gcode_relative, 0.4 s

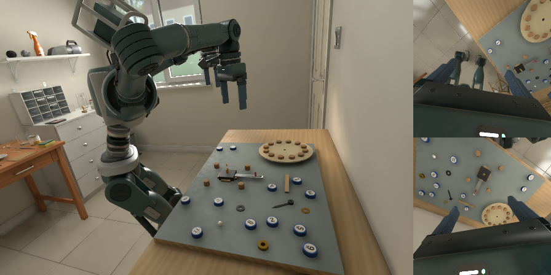R 352 -387 295, 0 0 -100, 0 100 0, 110. L 410 -76 325, 0 0 -100, 0 -100 0, 110. Base. Camera 38 -1021 453, 29 89 -36, 93 -35 -13

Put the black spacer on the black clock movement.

M100 (base) 8.4 -6.5 0.0
